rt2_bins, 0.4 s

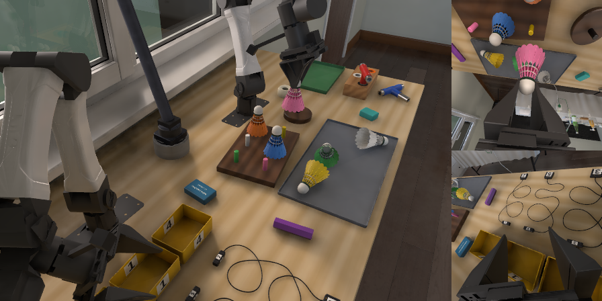R 302 -373 113, 60 54 -59, 55 -82 -18, 75. L 255 220 194, 44 -1 -90, 0 100 -2, 25. Camera 600 -590 624, -46 65 -60, 82 57 0

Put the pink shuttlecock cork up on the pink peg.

0 128 128 128 128 128 128 0 136 76 129 129 128 78 180
